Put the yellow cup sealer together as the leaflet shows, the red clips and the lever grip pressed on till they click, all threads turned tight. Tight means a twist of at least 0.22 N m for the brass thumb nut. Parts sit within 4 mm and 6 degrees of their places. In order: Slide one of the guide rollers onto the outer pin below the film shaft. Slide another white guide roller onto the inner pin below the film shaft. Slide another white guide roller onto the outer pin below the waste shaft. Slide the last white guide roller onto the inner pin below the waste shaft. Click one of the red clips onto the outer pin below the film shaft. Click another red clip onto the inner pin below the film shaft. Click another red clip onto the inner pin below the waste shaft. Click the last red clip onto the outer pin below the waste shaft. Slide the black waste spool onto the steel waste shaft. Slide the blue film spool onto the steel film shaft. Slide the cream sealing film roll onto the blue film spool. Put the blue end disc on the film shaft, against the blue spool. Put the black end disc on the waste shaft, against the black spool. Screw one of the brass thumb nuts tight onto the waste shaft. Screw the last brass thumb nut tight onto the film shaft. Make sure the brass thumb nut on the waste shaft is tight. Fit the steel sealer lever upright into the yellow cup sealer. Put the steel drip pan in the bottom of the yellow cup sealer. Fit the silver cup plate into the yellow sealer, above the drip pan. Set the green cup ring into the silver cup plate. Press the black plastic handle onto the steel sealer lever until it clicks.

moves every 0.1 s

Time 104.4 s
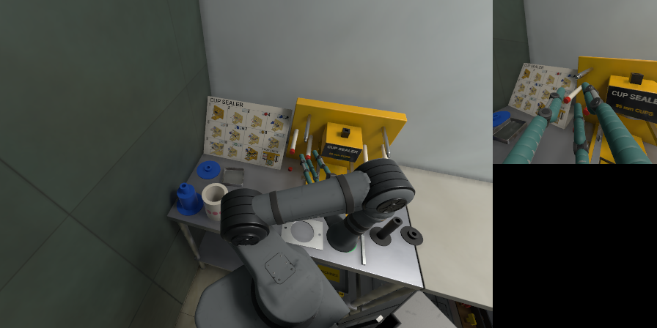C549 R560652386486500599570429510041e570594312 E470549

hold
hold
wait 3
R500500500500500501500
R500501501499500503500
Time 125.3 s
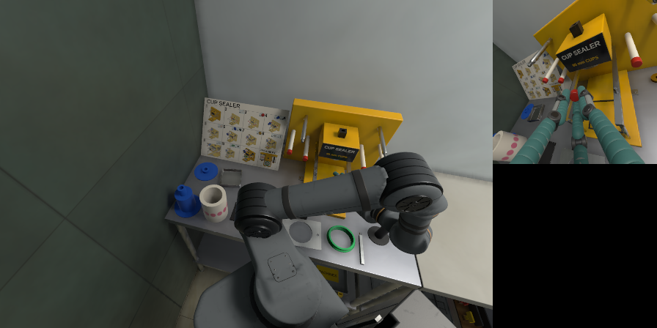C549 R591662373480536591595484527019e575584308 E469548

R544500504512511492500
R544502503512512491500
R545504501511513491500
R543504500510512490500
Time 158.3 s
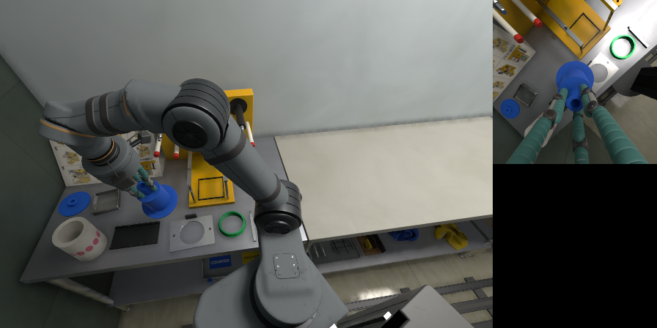C549 R429636342503597526600495508030e485556318 E469548

R502490506517495496500
R501492506517494496500
R501493506517494496500
R502493506517495497500
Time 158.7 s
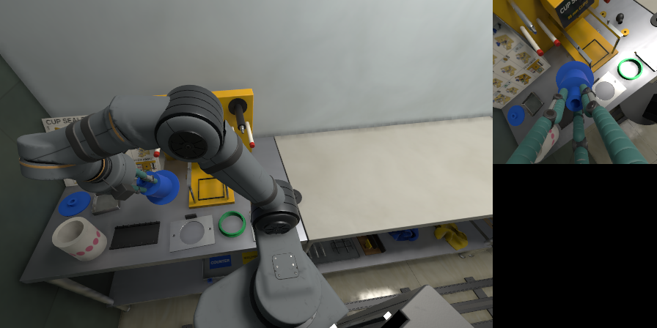C549 R430632345505586550598486514030e483555312 E469548

R502494505517495497500
R502495505517495496500
R501496505517494496500
R501497505517494496500
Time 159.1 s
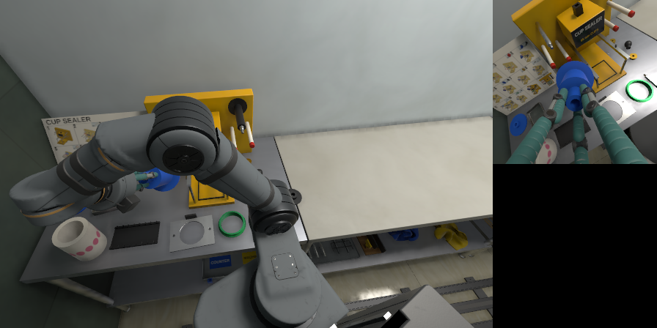C549 R431630347504570571596477518030e481556307 E469548

R502498505517495497500
R502499505517495497500
R501500505517495496500
R501501504517495496500
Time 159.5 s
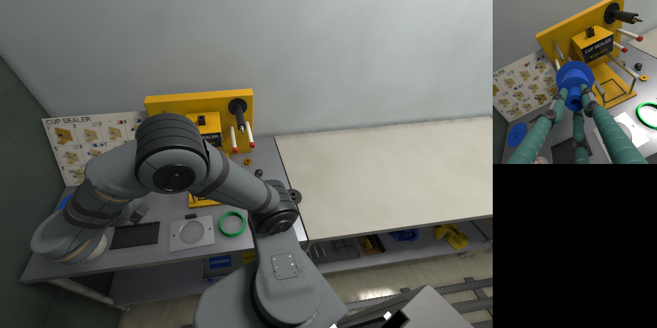C549 R431630349500549587593468518030e477560301 E469548

R501502504517495497500
R502503504517494497500
R502504504517494496500
R502505504517495496500
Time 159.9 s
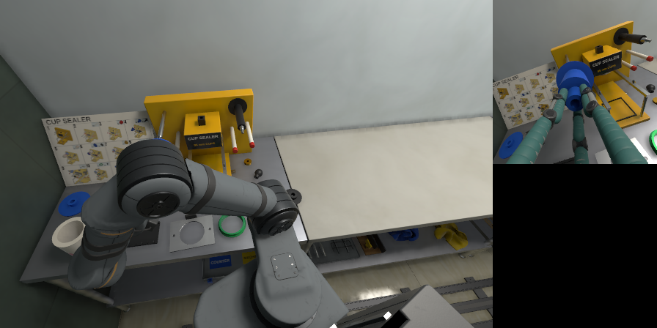C549 R432631351494525597590459517030e470567295 E469548

R501506504517495496500e482527487
R500508505516495497500e482531489
R501507510512497498500
R500505514507498498500
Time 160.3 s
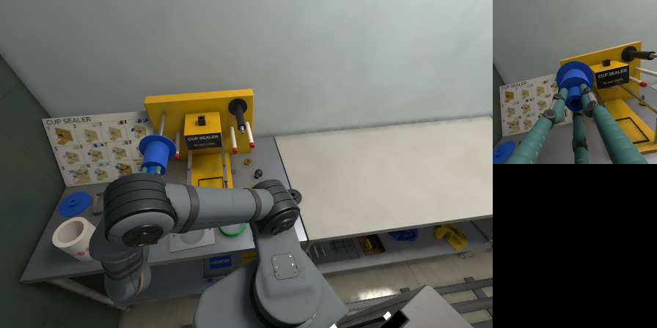C549 R432634354487503599587452512030e463579291 E469548

R499502514503499499500
R499500510
R500500505
R500500501501500500500
